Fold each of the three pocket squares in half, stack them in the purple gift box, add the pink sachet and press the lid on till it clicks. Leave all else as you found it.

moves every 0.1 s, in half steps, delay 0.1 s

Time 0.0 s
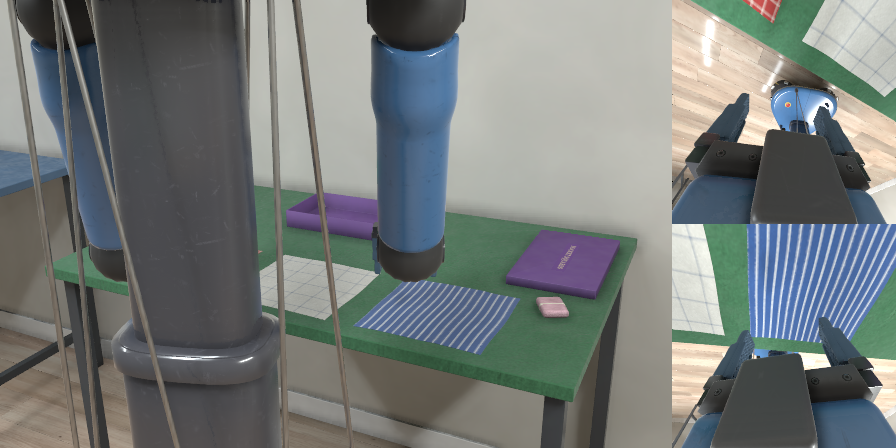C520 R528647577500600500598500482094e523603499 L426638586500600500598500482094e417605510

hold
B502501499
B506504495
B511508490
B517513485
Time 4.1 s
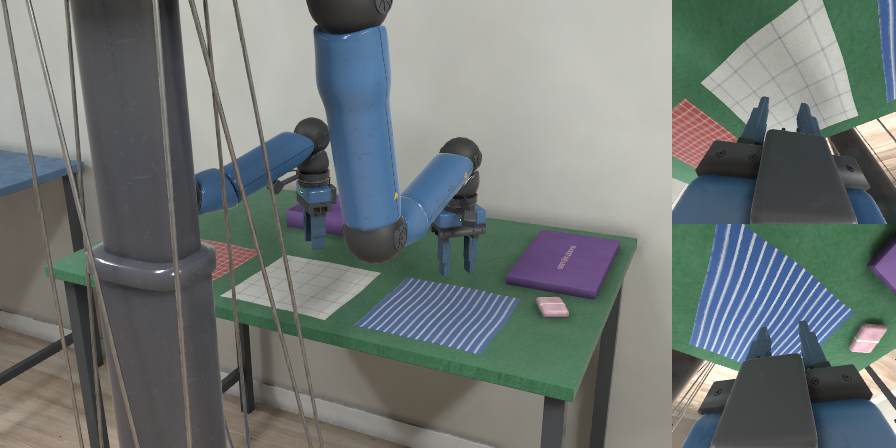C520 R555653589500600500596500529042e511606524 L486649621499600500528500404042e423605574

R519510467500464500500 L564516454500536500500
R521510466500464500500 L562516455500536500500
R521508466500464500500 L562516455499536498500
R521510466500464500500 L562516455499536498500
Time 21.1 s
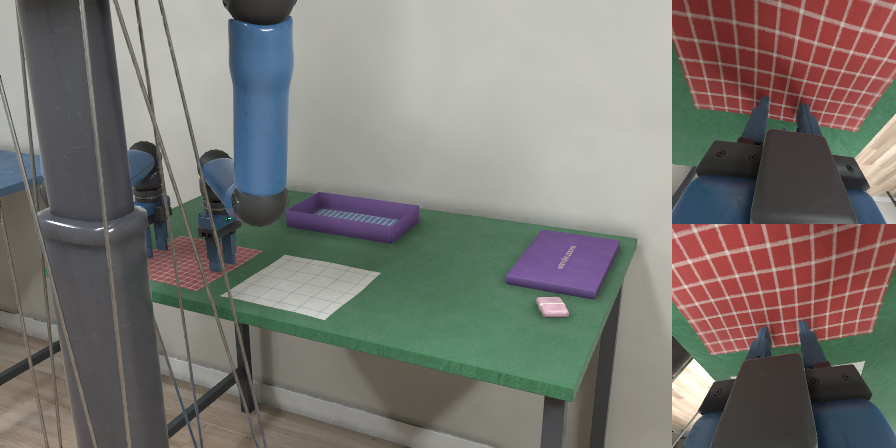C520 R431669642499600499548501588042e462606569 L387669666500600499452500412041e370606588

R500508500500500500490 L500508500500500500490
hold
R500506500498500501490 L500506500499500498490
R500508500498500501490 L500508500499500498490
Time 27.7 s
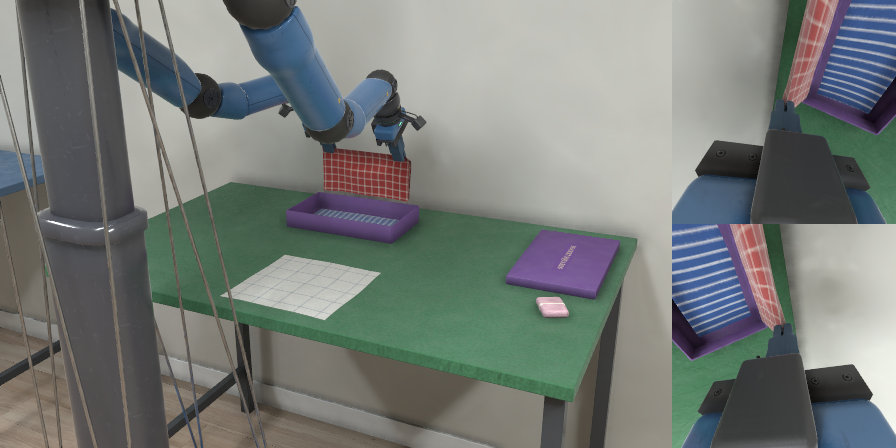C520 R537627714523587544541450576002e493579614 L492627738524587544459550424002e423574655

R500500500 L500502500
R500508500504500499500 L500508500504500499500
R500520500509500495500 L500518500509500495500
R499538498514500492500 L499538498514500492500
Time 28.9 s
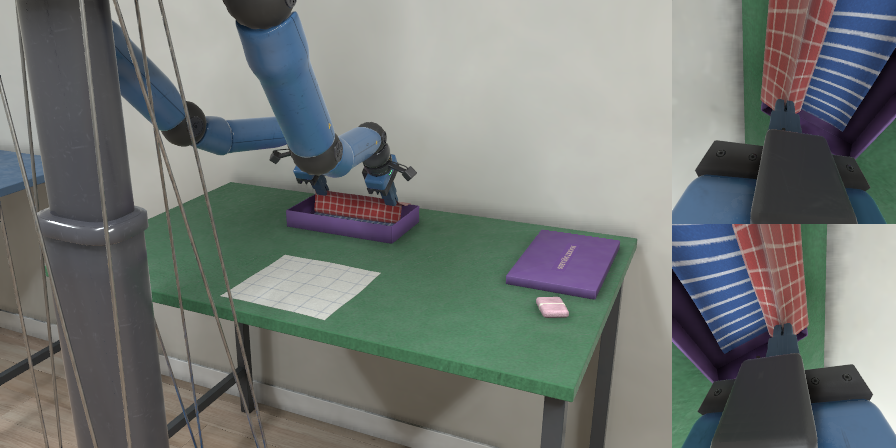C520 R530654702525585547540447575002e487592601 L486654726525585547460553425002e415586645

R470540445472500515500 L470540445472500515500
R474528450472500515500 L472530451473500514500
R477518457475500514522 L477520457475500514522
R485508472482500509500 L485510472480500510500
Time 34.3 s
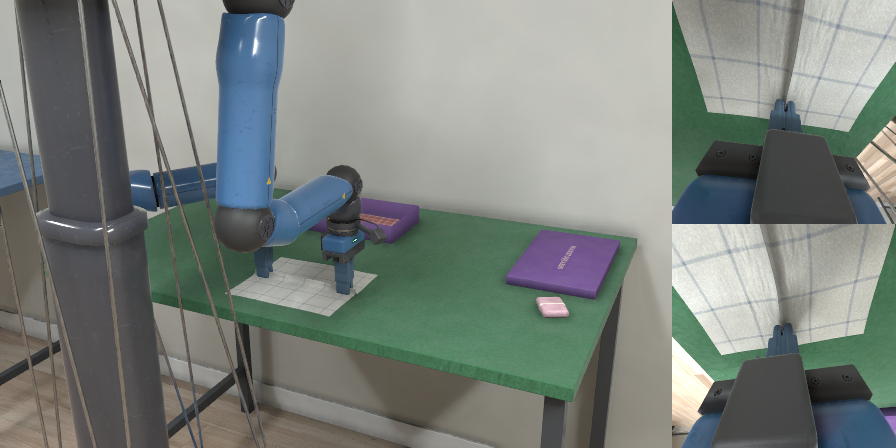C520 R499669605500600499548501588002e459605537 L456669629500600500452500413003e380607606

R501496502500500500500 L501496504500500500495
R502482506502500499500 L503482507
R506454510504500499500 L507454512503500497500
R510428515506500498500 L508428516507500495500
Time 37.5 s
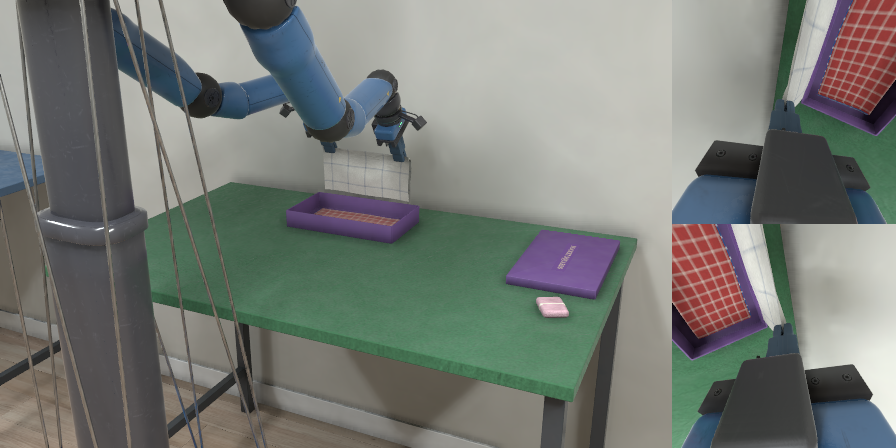C520 R537627714523587543542451576002e493579615 L493627738524587544459550424002e423573655

hold
hold
hold
hold
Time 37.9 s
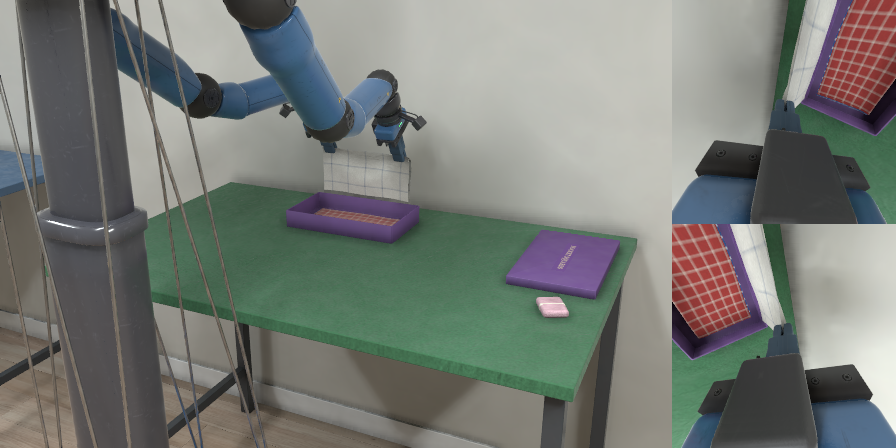C520 R537627714523587543542451576002e493579615 L493627738524587544459550424002e423574655

hold
hold
hold
hold
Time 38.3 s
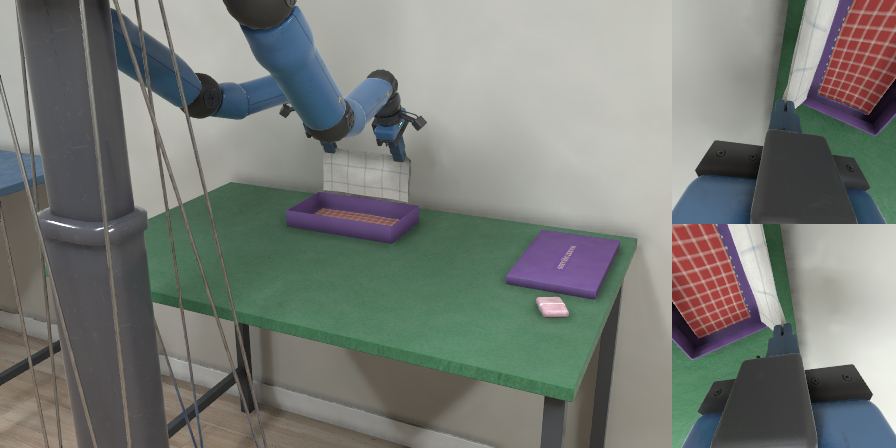C520 R537627714523587543542451576002e493579615 L493627738524587544459550424002e423574655

hold
hold
hold
R500508500505500496500 L500508500504500499500
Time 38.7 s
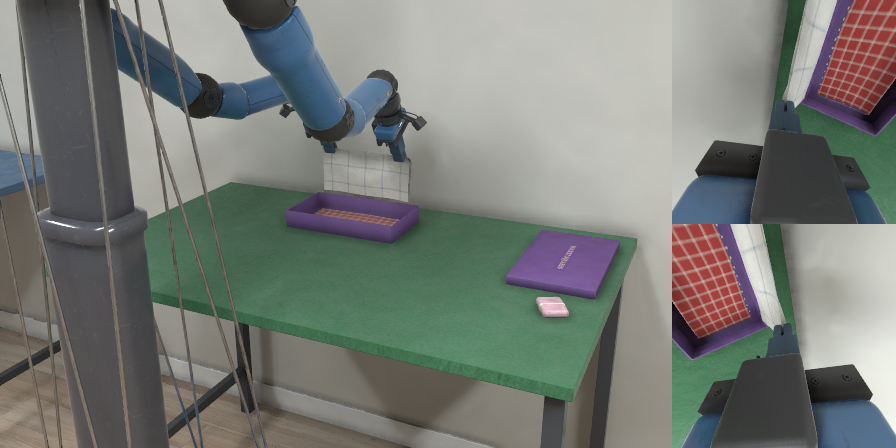C520 R537627714523587543542451576002e493579615 L493627738524587544459550424002e423574655

R500520500509500495500 L500520500509500496500
R499538498514500492500 L499538498514500492500
R498552494518500491500 L498550494518500491500
R492562484514500492500 L492560486514500492500
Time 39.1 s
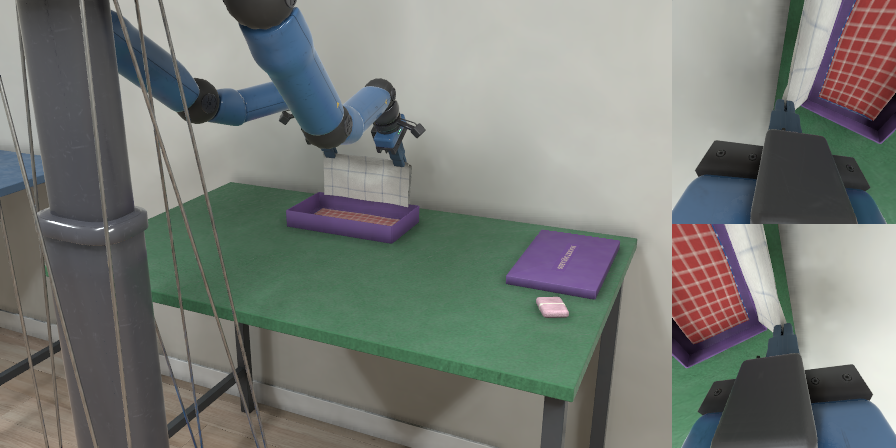C520 R537632714526583549540445573002e492582612 L493631738526583549461556427002e421577652

R486564475509500495500 L488564475509502495500
R479564463498500501500 L481566462498500501500
R473562452486500508500 L474562454488500507500
R472556449479500512500 L472556449478500510500
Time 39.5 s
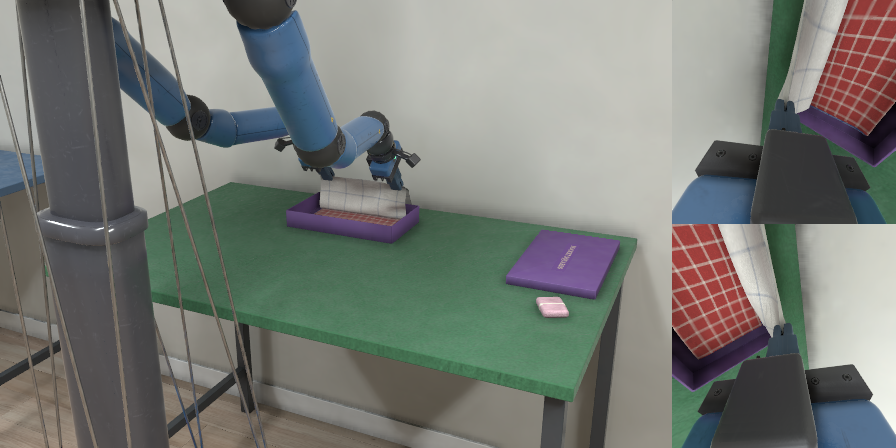C520 R534646709529580553538440570002e488589604 L490646732529579553462561430002e417584646

R470552445475500514500 L470552445475500514500
R470544445473500514500 L470546445473500514500
R470538445475498514500 L470538445473500514500
R472526451477498513500 L473526452475500514500
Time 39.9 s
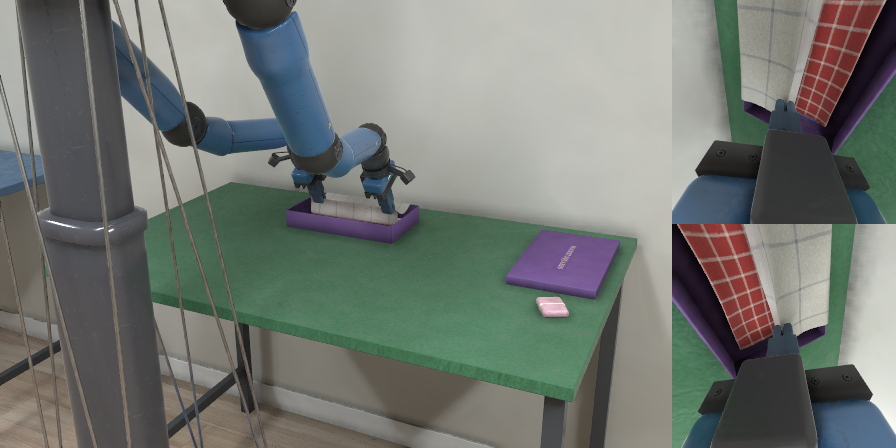C520 R528658697521590538543457579002e487591601 L484657721521590539457544421002e415587644

R478516459476500511522 L478516459479500512522
R485508472482500509500 L485508472484500508500
R492504484490500506500 L492504484489500504500
R497502493 L495502493494500502500
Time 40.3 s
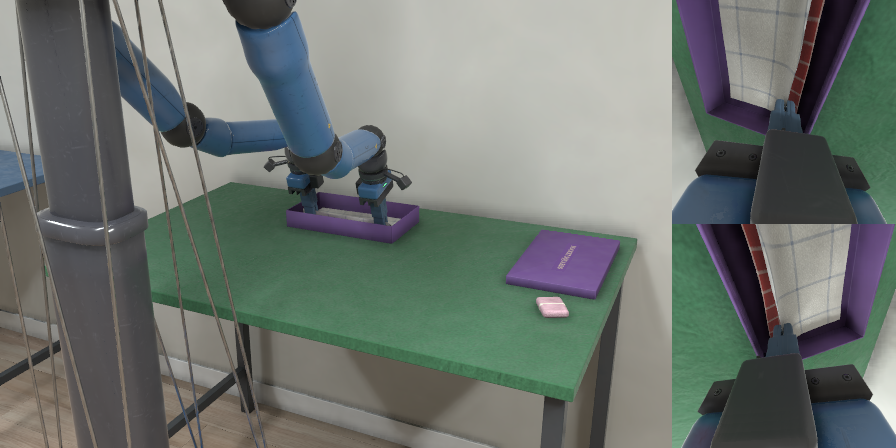C520 R523662688513596523545473585006e487592601 L479662712513596524454527415009e415587644

R499498498498500501500
hold
hold
L500498500
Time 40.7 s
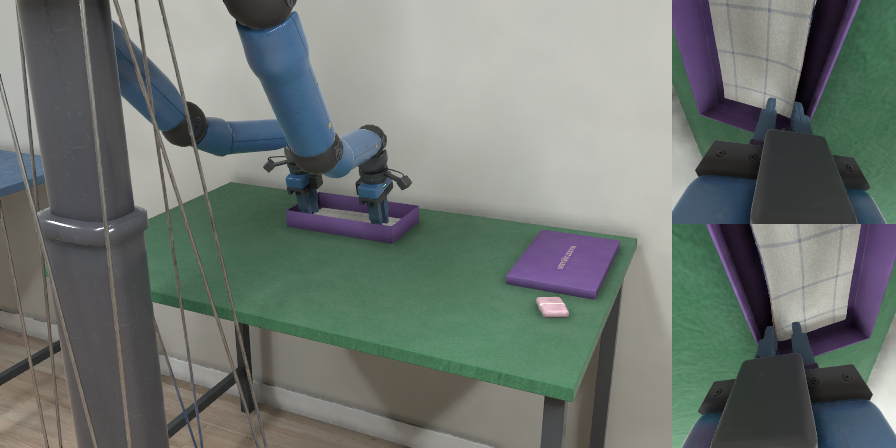C520 R523662687511597521546476586024e487591601 L479662711512597522454525415024e415586644

hold
hold
R500488500 L500486500
R501472497 L500472500
R505456490501502502500 L497456499
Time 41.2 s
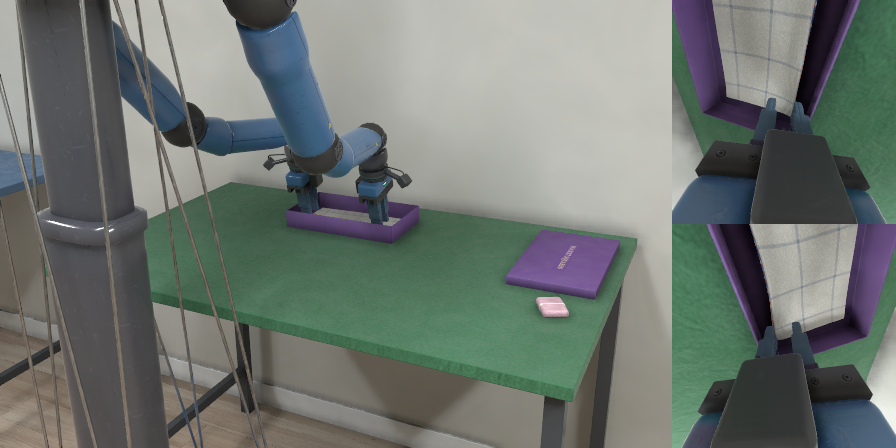C520 R523661687511597521546476586024e487591601 L479660711512597522454525415024e415587644

R512444480501506504504 L494444500498500501500
R525448460504510505500 L491448504
R539462440505516507508 L488460507
R550476425505520509500 L483474506
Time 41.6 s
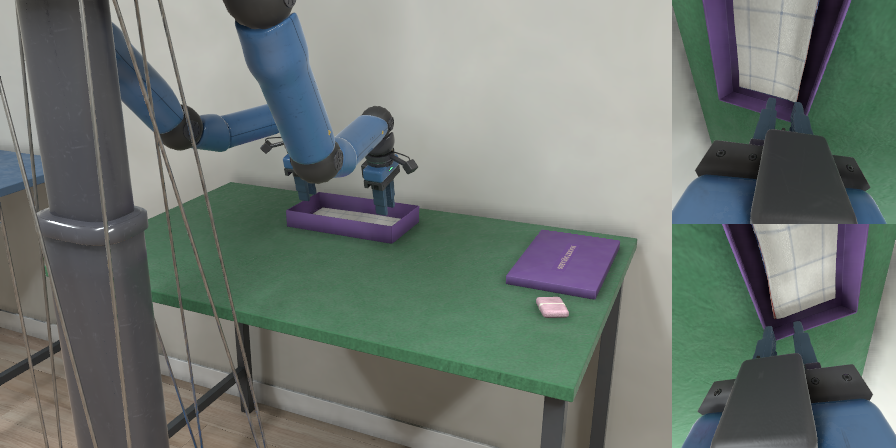C520 R527650681510597523551476582032e487594596 L477649712512597521454524415024e413588643

R557484418506520510504 L481482507499500503500
R557488414506520510500 L482486509
R557488414506522510504 L482486509498500501500
R557488414506522510500 L479486508
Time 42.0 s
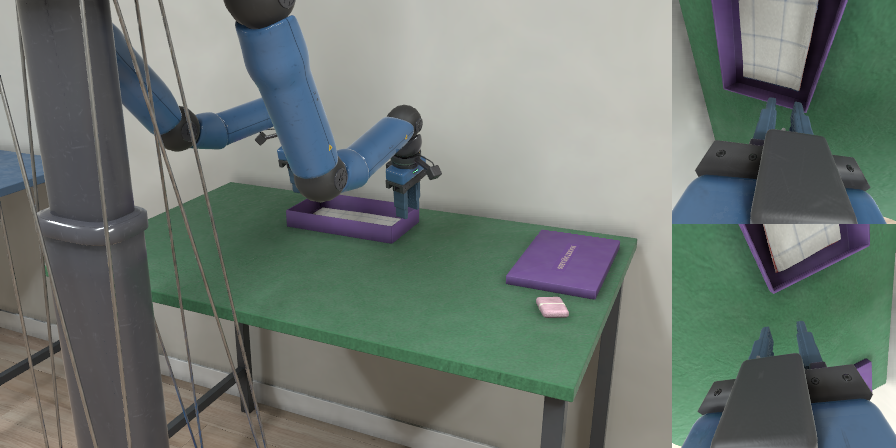C520 R539646662506596526566476572040e489600584 L473645713511597520454523414024e412589644

R556488416508522510504 L480486510
R555488415506522510500 L480486510498500501500
R557488414506522510504 L479486508
R560488415506522510500 L480486510
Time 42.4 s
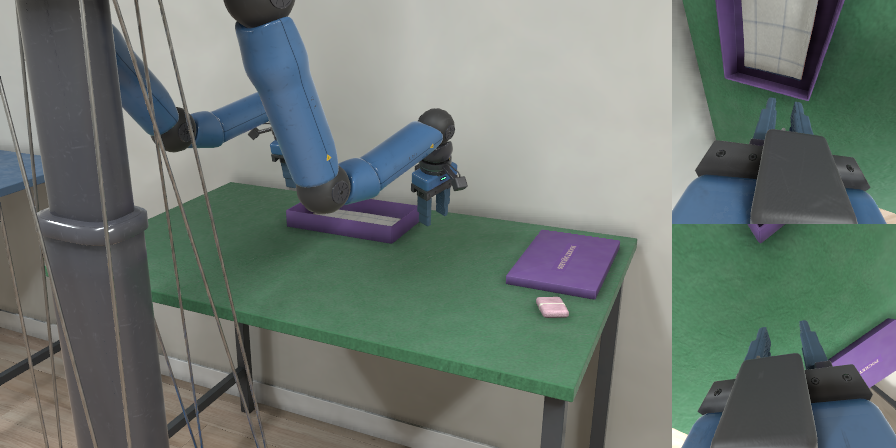C520 R551643643503595531579479558048e491602574 L469642715511598519454522414024e410589645

R558488416505520509504 L480486510498500501500
R556488416505520509500 L480484510
R558486416508522510504 L482486509
R557486414508522510500 L481486507499500503500
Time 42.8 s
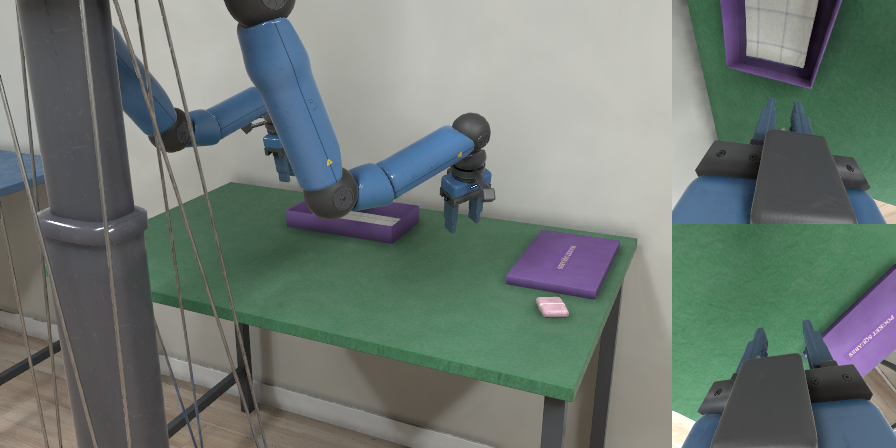C520 R564641625501593536588482543056e494602568 L464639718510598518454521414024e408590646

R557488414506522510504 L480484510
R558488416506522510500 L480486510
R558486416506522510504 L481486507498500501500
R558486416506522510500 L482486509
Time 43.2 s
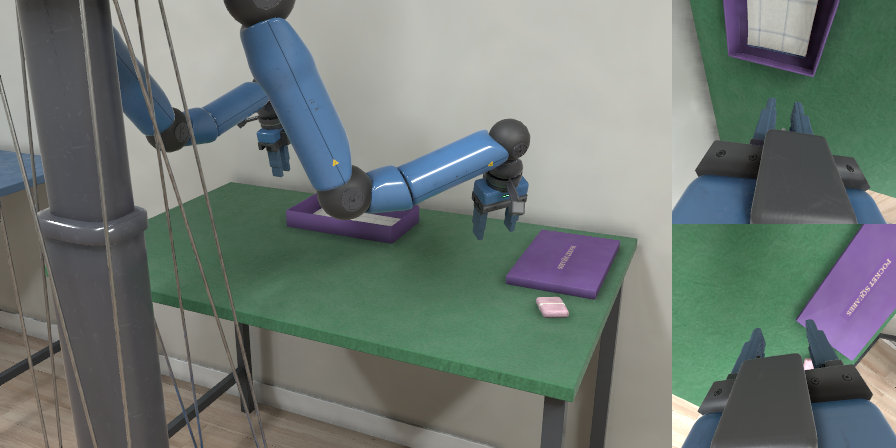C520 R577638606500591541596488527064e500601563 L460636719509598517453520414024e406590647

R558486416506522510504 L480486510498500501500
R558486416505522509500 L479486508
R558486416505520509503 L480484510
R553488422505520509500 L482486509498500501500
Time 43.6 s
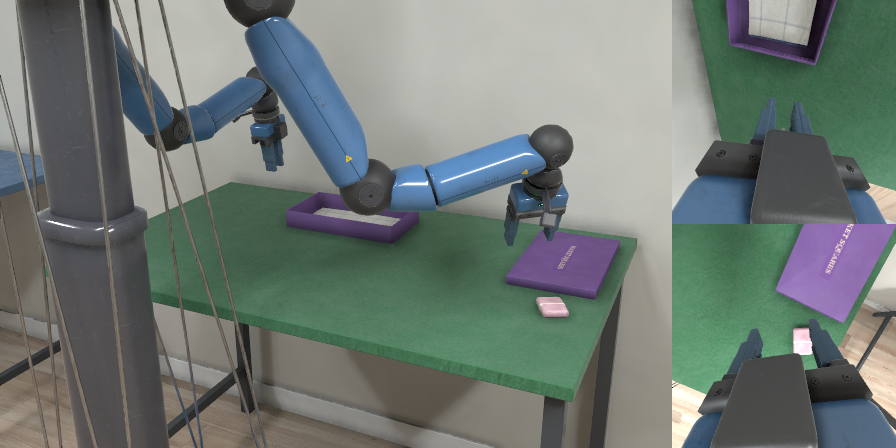C520 R590635587500589546599494510071e510597557 L456633722509598516453519414024e405590648

R548488430505518509500 L484490508
R535492450504512505500 L489492504
R521494471503508503500 L493494503
R508496486
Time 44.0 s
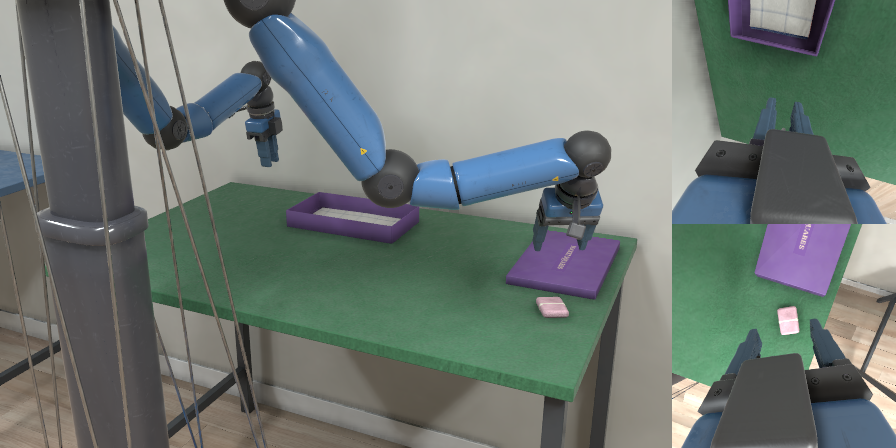C520 R599633574501587550600500498071e519592550 L453631723509598515453518413024e404589649

hold
hold
hold
R500502500
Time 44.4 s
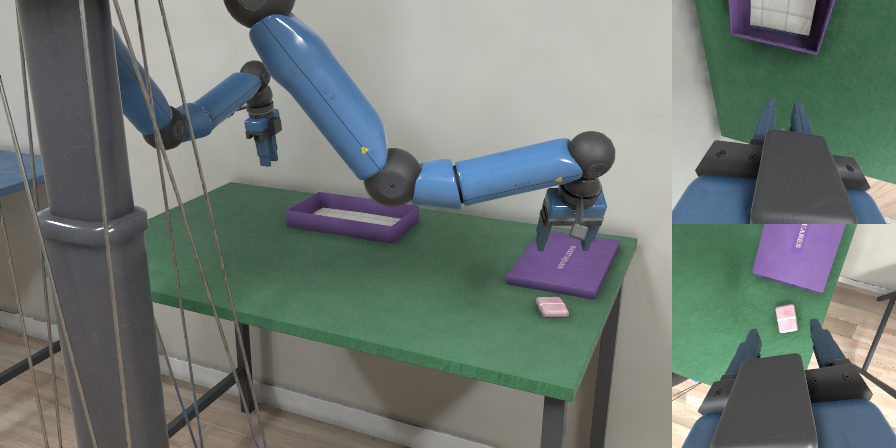C520 R600632572501587550600500497071e520591549 L453630723509598515453518413024e404589649

R500510500e500510500 L499508498e500508500
R500524500e500524500 L499524498e500524500
R500538500e500538500 L500540500e500536500
R500548500e498542501 L501550502e500542500
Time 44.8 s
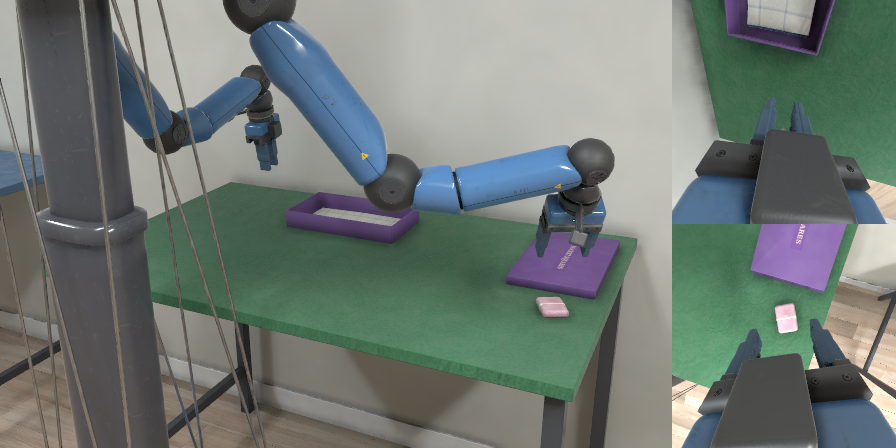C520 R600637572501587550600500497071e520593549 L453634723509598515453518413024e404592649

R500548500e498542501 L500550500e500542500
R500542500e500540500 L500542500e500540500
R500538500e500540500 L500538500e500540500
R500538500e500540500 L498538501e500540500
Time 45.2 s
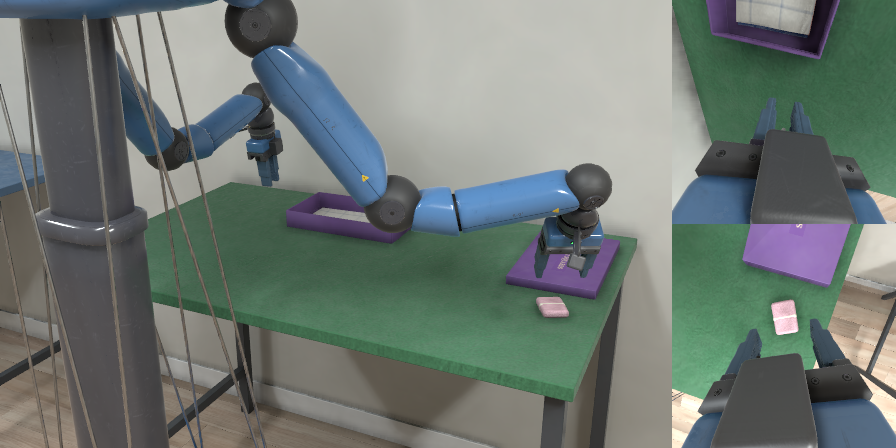C520 R600647572501587550600500497071e520603549 L453645723509598515453518413024e404601649

R500532500e500540500 L497532499e501540502
R500518500e500532500 L500518500e503530501
L500504500
hold
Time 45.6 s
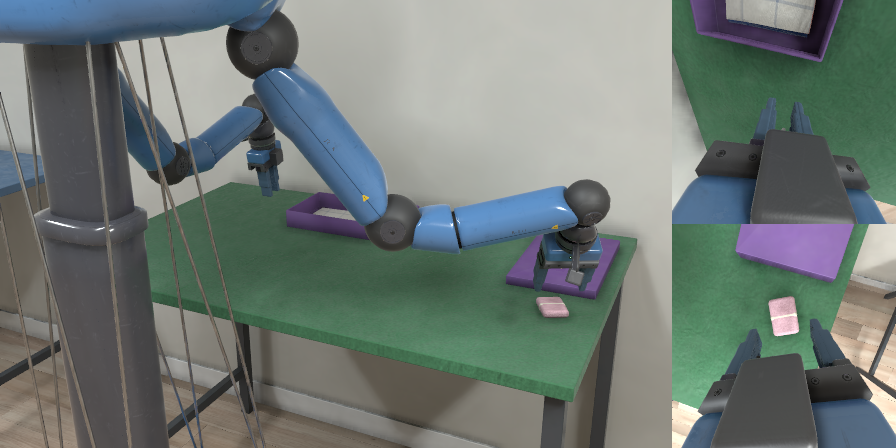C520 R600653573501587550600500497071e520611549 L453651723509598515453518413024e404609649

hold
hold
R498502501
R498512507
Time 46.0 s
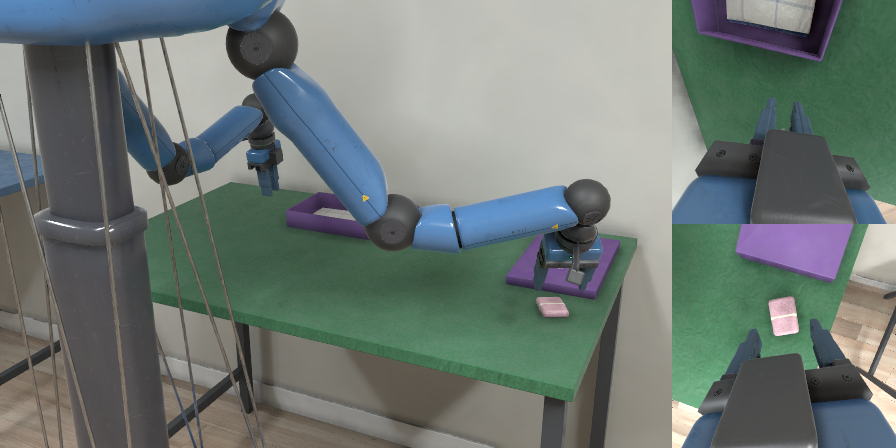C520 R600653572501587550600500497071e520611549 L452650723509598516453518413024e404609649

R501526513500500500497
R501542519
R500552523
R499546520
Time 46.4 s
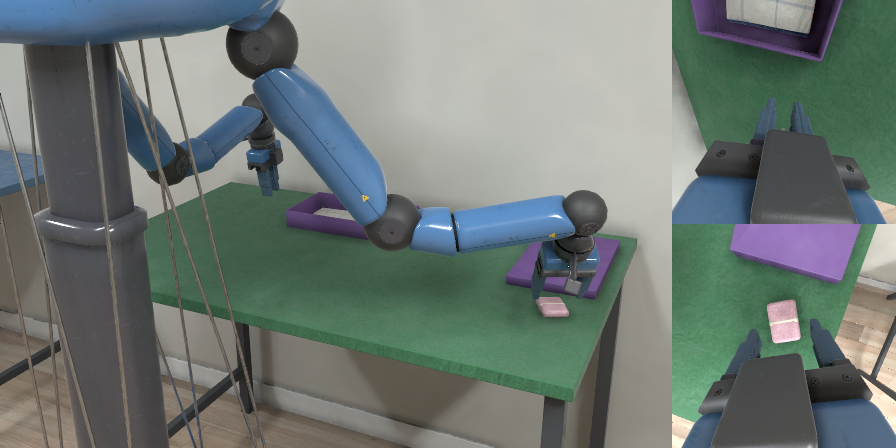C520 R600660576501587550600501498068e520611551 L453651723509598515453518413024e404609649

R499536515499500498497
R499524509
R500512504500500500497
R501504502
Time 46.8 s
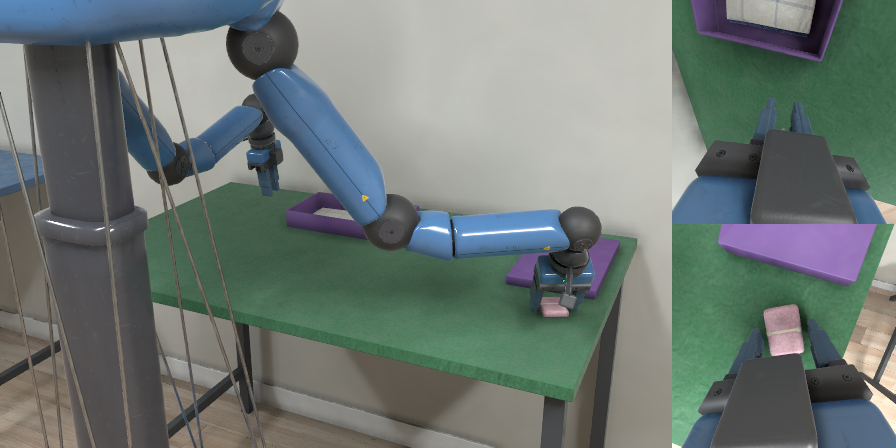C520 R600667579501587550600500498062e519612552 L453651723509598515453518413024e404609649

R500500500500500500497
hold
R500500500500500500497
hold
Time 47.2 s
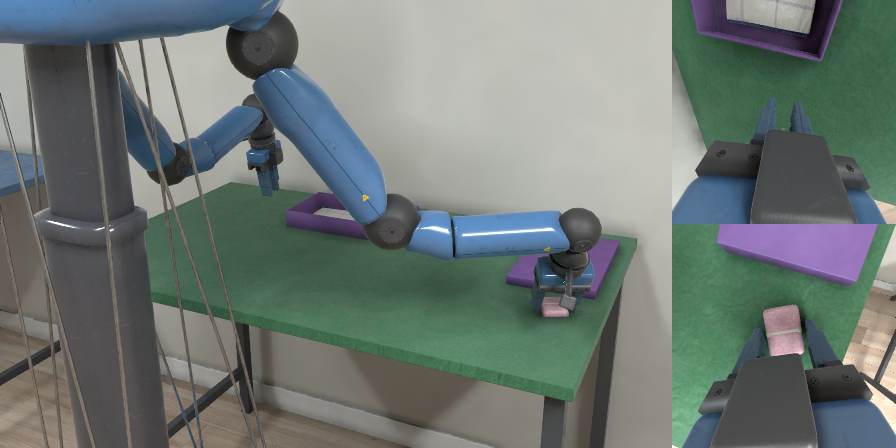C520 R600667579501587550600500498056e520612552 L453651723509598515453518413024e404609649

R500498500500500500497
hold
R500500500500500500497
hold
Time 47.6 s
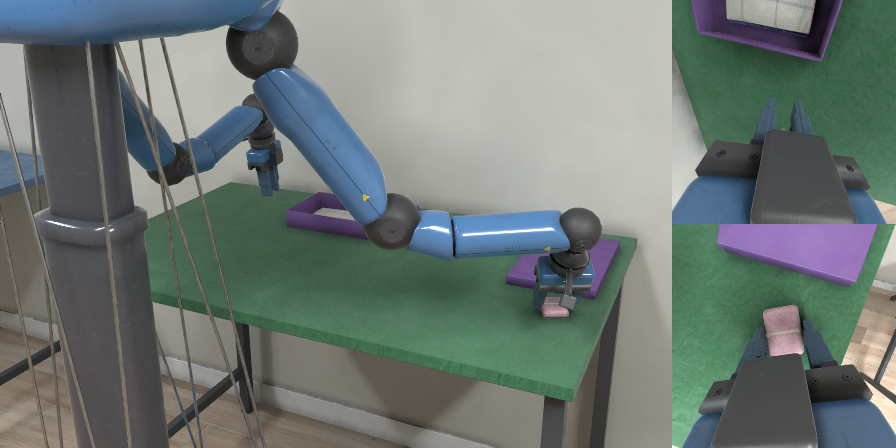C520 R600667579501587550600500498050e520611552 L453651723509598515453518413024e404609649

R500500500500500500497
hold
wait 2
R496486501
R494472507
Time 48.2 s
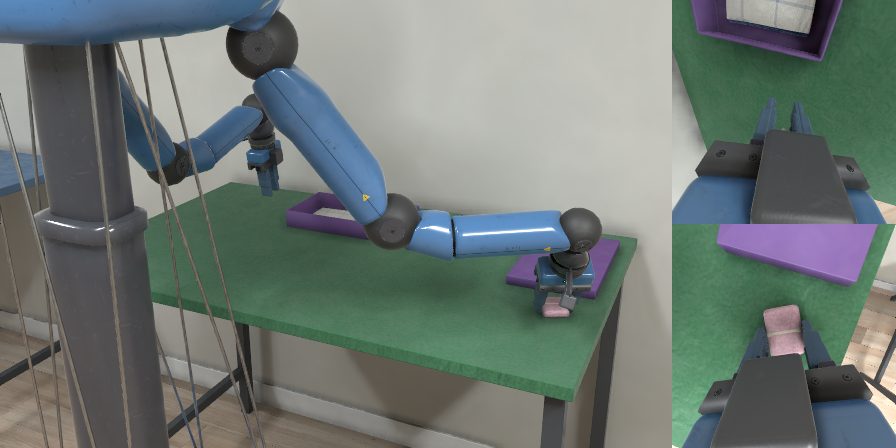C520 R600667579501587550600500498049e520611552 L453651723509598515453518413024e404609649

R487456518
R478446532500498500500
R464454552500496500500
R452470570500494500500
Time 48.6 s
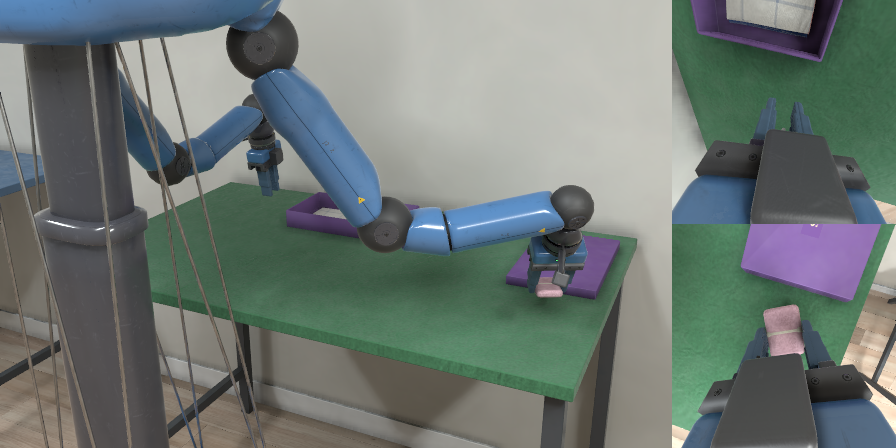C520 R596657584501587550600500498049e517613554 L453651723509598516453518413024e404609649

R443484582500494500500
R439494588500494500500
R437498588501494502500
R437498588501494502500
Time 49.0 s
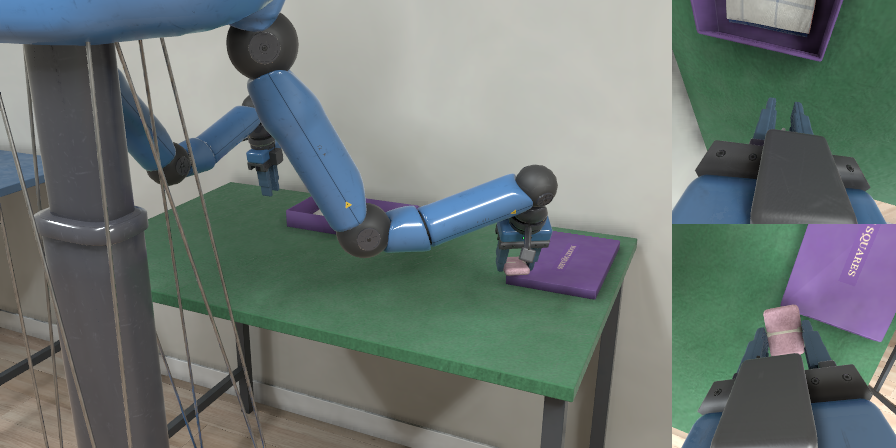C520 R584654603499587549600500503049e508618560 L453651723509598515453518413024e404609649

R437498588502494499500
R437498588502492499500
R437496588501492502500
R437496588501494502500
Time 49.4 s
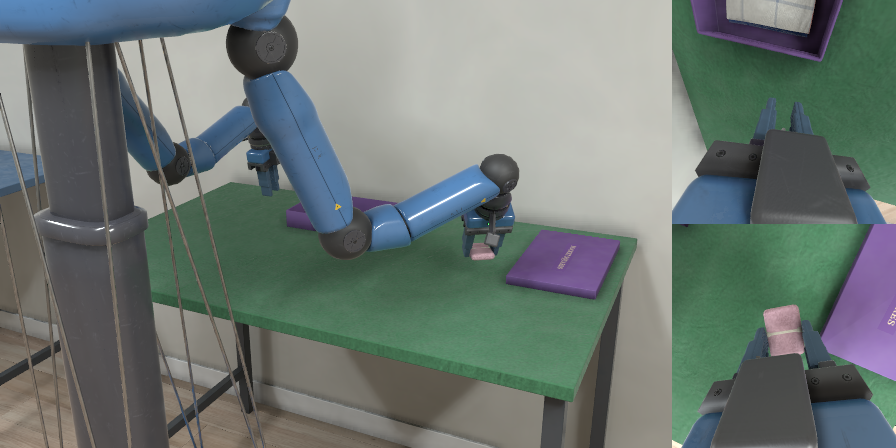C520 R570654623496587549600500508049e500621565 L453651723509598516453518413024e404609649

R439498588502494499500
R439498588502494499500
R437496588500494500500
R437496588501494502500
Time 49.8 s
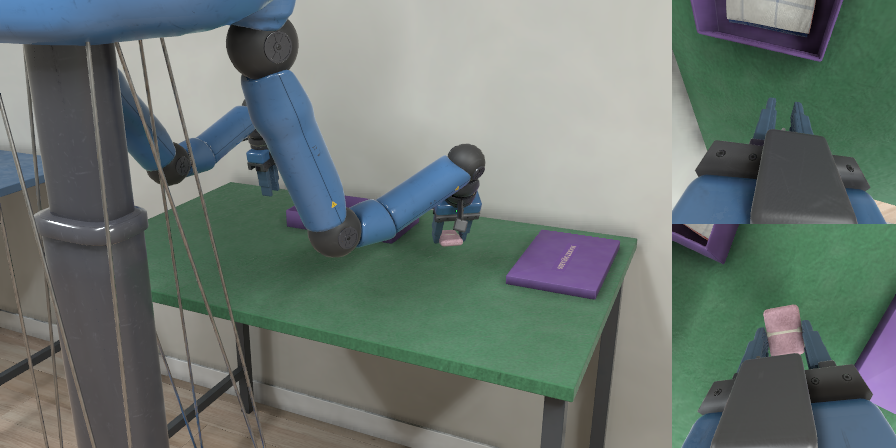C520 R556653642494587549599500512049e495622570 L453651723509598516453518413024e404609649

R438498590501494502500
R438498590500494500500
R437496588502494499500
R437496588502494499500
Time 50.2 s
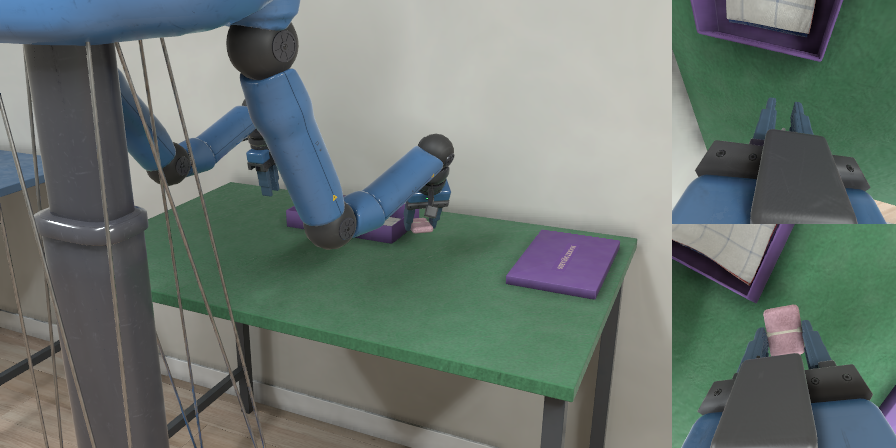C520 R542653663492587548599500517049e493621577 L453651723509598515453518413024e404609649

R439496588500494500500
R439496588500494500500
R437498588501494502500
R437500588501494502500
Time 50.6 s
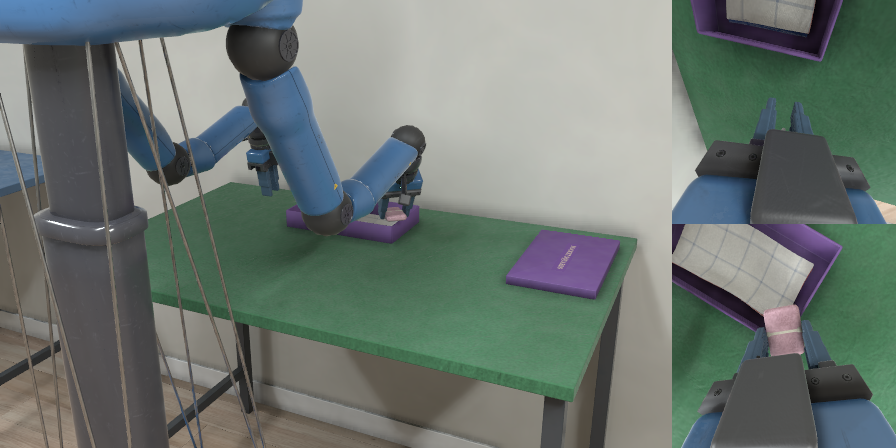C520 R528653682489587548598500521049e492618587 L453651723509598516453518413024e404609649

R439500588502494499500
R439500586502492499500
R443500580
R451500572500496500500
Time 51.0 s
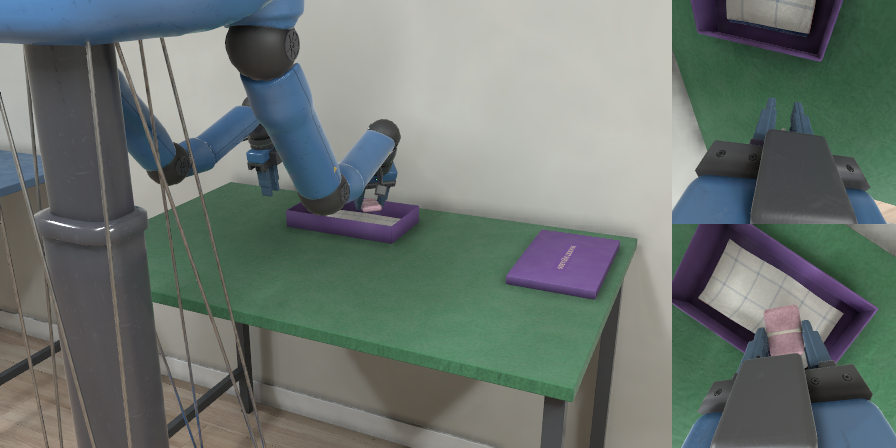C520 R514653702487587548596500526049e490612600 L453651723509598516453518413024e404609649

R464500552500496500500
R478498532
R490498512
hold
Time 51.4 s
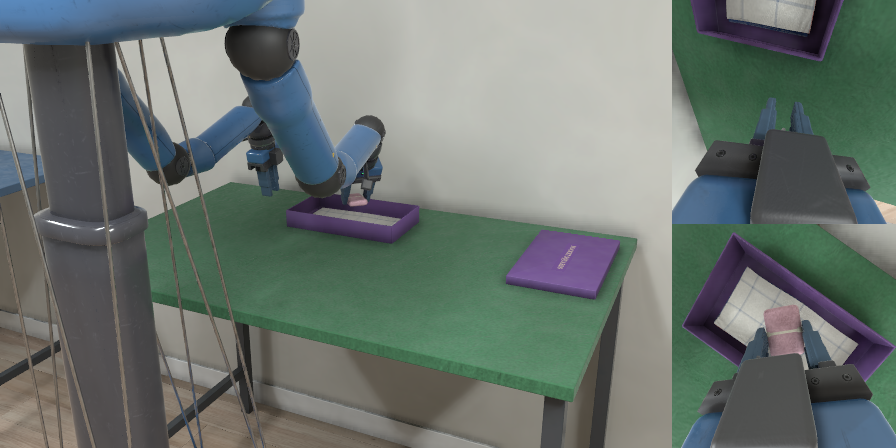C520 R507653712486587547596500528049e489606609 L452651723509598515453518413024e404609649

hold
hold
R500514500500500500490
R500530500500500500490
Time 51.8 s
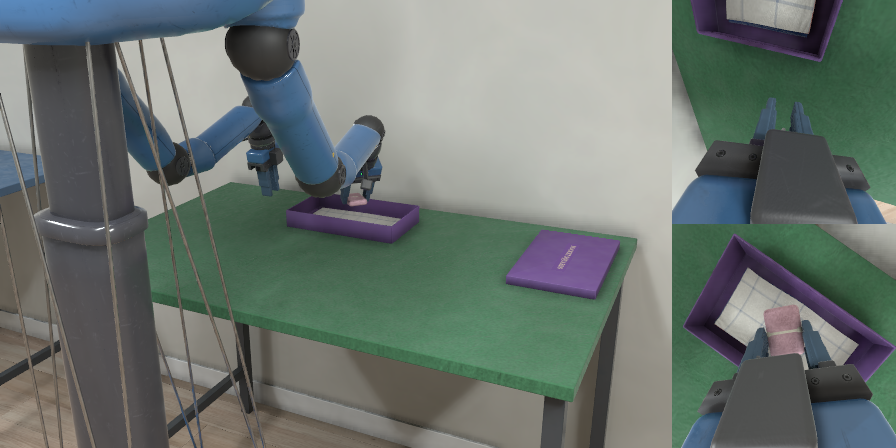C520 R507653712486587547596500528049e489606609 L453651723509598515453518413024e404609649

R499544498500498500490
R499548498500500500519
R500536500
R500518500502500499500
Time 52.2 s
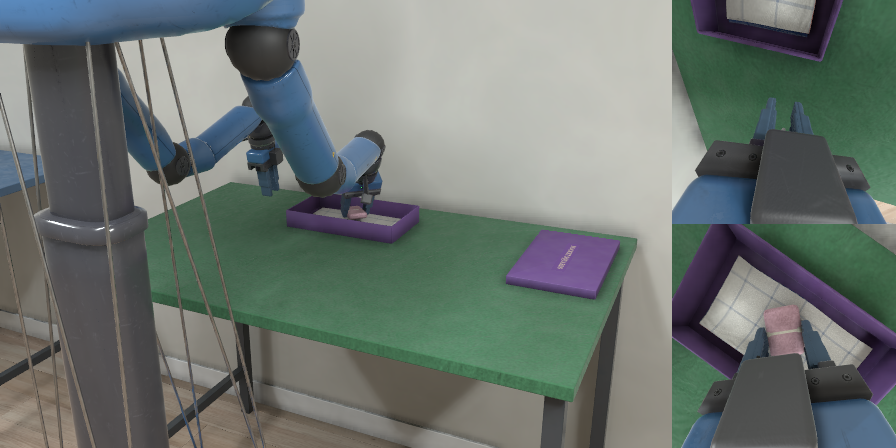C520 R507663712485587547596501528049e489605609 L453651723509598515453518413024e404609649

R500506500
hold
hold
hold
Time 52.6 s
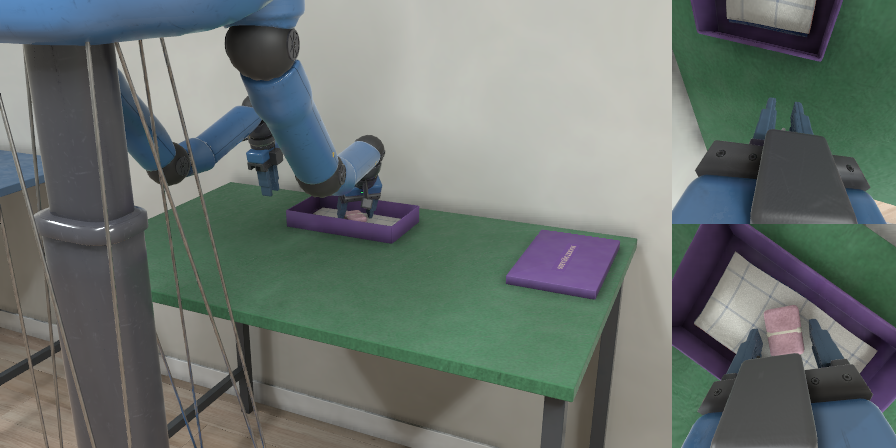C520 R507665712486587548596500529068e489605609 L452651723509598515453518413024e404609649

hold
R499486498
R501468497
R504450494499498498500 L505498496
R510436488499496496493 L513498489502500499497
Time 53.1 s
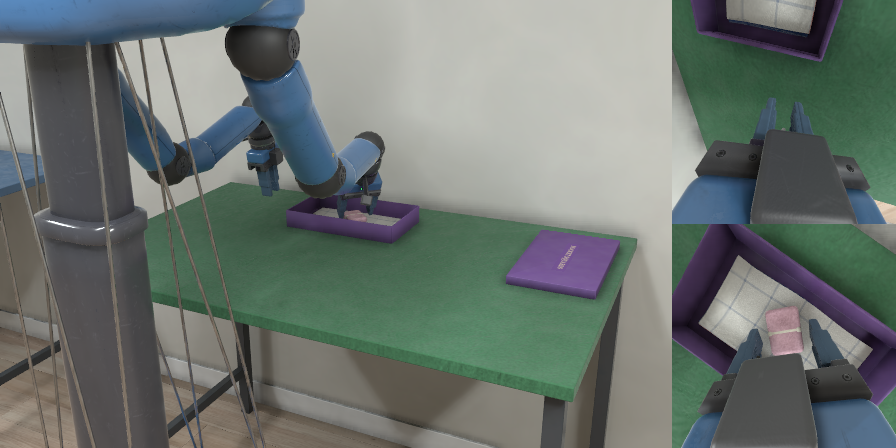C520 R507661712486587548596500528068e489606609 L453651723509598515453518413024e404609649

R527442470499494492500 L529498476506500498500
R546458452499490485484 L548498464507500497500
R561478436499484481500 L565496452509500495500
R572492425500480477481 L576496441510500494495
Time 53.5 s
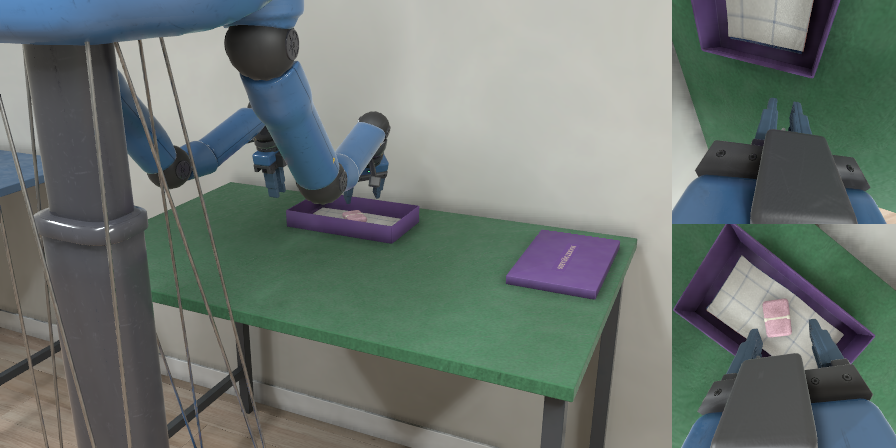C520 R513649706490588547594494533063e490608605 L459650719510598519453521414021e405611646

R576500419499480475500 L579498438512500493500
R576500419499482475492 L580496439512500493497
R577500421499482475500 L580496439512500493500
R577500421498480473491 L580496439512500493497
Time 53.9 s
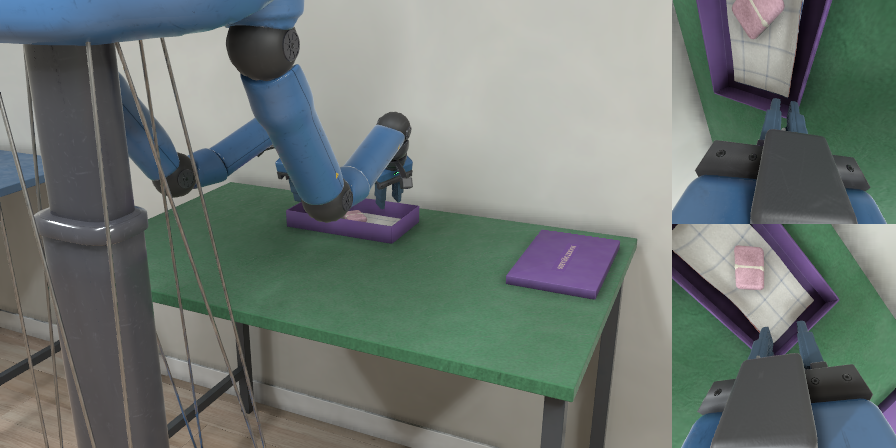C520 R530648688499589546585477547036e492614594 L476650705515595527455531416013e410613637

R577498421498480473500 L581496439510500494500
R576498419499482475491 L581496439510500494500
R576500419499482475500 L580496439512500493500
R575500422499480475492 L580496439512500493497
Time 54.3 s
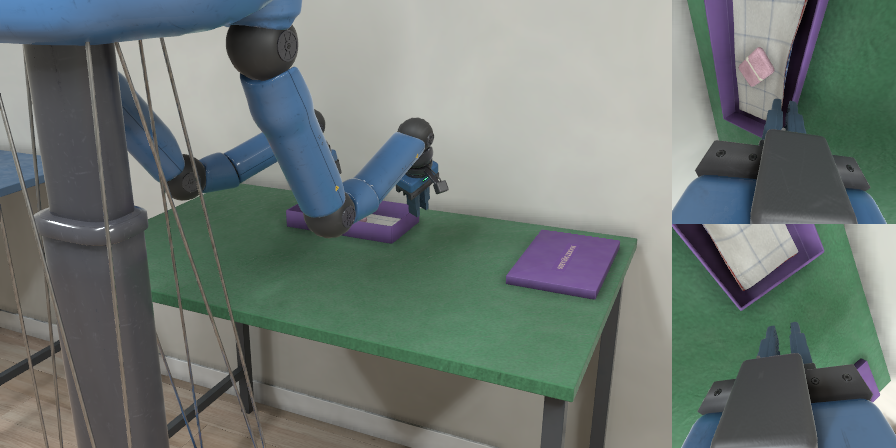C520 R547648671510588546571462559018e493618584 L494649692519592536457540419010e416612630

R575498422499480475500 L580494439512500493500
R575498422499482475497 L580494439512500493495
R571498428499482475500 L575496444510502494500
R561498436498484477495 L564496450509502495500
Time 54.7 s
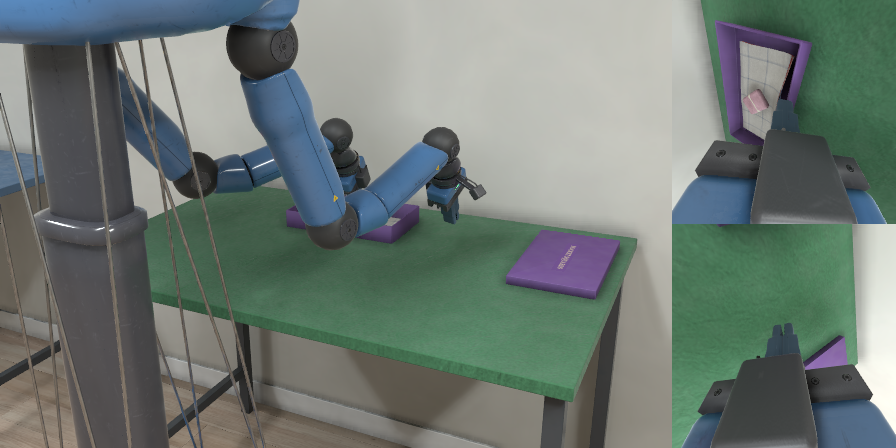C520 R564648653520586547553450568003e494621575 L512648678523587545459550424000e425609624

R545498455498490484500 L546496463507500495500
R526498473499494492500 L528498478505500496500
R512498487500496496500 L512500491
hold
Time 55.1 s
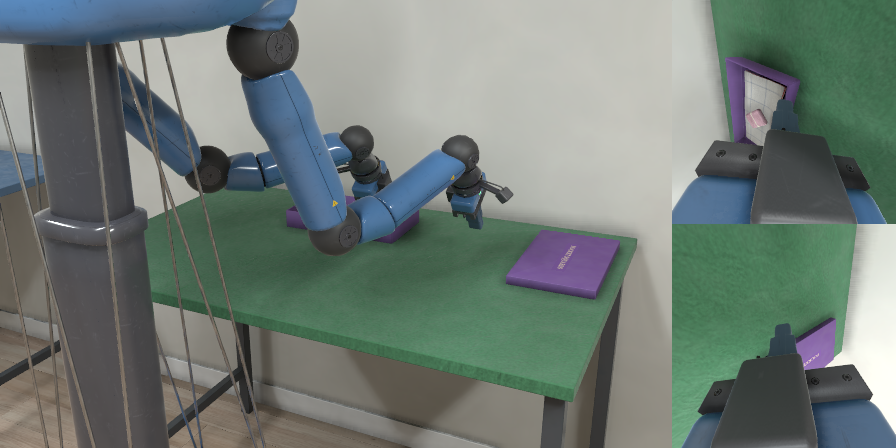C520 R574648642526583549540445573000e495621571 L523648670526583549460556427000e431605620

hold
hold
hold
B500496500
